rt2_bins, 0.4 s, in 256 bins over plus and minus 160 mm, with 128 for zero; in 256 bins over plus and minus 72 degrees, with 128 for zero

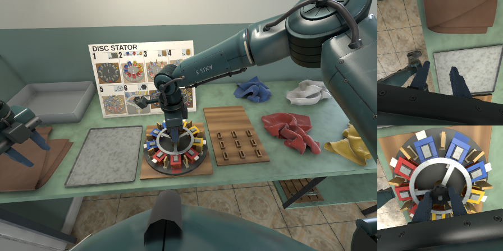R 481 1 84, 0 0 -100, 100 8 0, 34. L 392 364 148, 1 0 -100, 93 -37 1, 41. Base. Camera 109 -9 509, 69 -7 -72, -11 -99 0

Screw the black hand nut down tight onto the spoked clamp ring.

0 128 128 128 128 128 123 202 128 128 128 128 128 128 160 128 128 128
